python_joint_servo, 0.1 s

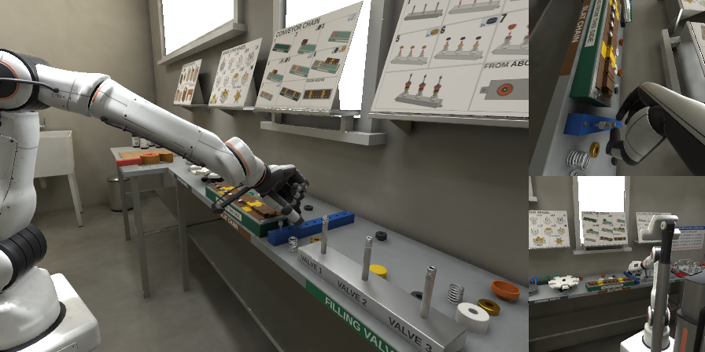R joints 42 10 108 64 42 -161, 639 -353 58, 50 -50 -71, 76 64 9, 8, tips 25 45 155, 25 88 156, 8 62 105, -14 57 94, -30 55 84. Torso joints 267. Base. Camera 22 -755 364, 73 64 -25, 66 -75 1
arm.servo_j([0.735, 0.166, 1.880, 1.117, 0.729, -2.805])
arm.gripper.move(0.008)
arm.move_thumb(0.025, 0.045, 0.155)
arm.move_index(0.025, 0.088, 0.156)
arm.move_middle(0.008, 0.062, 0.105)
arm.move_ring(-0.014, 0.057, 0.094)
arm.move_little(-0.030, 0.055, 0.084)
torso.move(0.267)
base.move(0.000, 0.000, 0.000)

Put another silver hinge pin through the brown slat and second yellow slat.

arm.servo_j([0.734, 0.179, 1.892, 1.151, 0.720, -2.842])
arm.move_middle(0.009, 0.062, 0.105)
arm.move_little(-0.030, 0.056, 0.084)
